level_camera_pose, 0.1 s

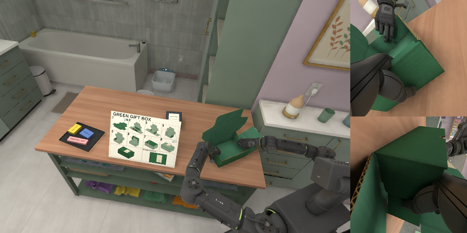R 523 1029 831, -35 57 74, -90 0 -43, 0, tips 12 36 104, 20 46 105, 5 45 105, -9 36 47, -18 35 42. L 334 1051 708, 6 100 5, -87 7 -49, 4, tips 12 -32 103, 17 -48 105, 4 -50 105, -11 -52 101, -23 -52 92. Base. Camera 1074, 5 70 71, 100 -8 0
R631757458465557574410500457000t500500500i500500500m500500500r500500500l500500500 L583763427506600505413507451004t500500500i500500500m500500500r500500500l500500500 B500500500

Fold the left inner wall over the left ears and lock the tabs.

R631758458464556575410500457000t505537475i495479488m499482488r500499500 L583767427506600503413507451000t503486495i500508497m500505498r500501500l501501500
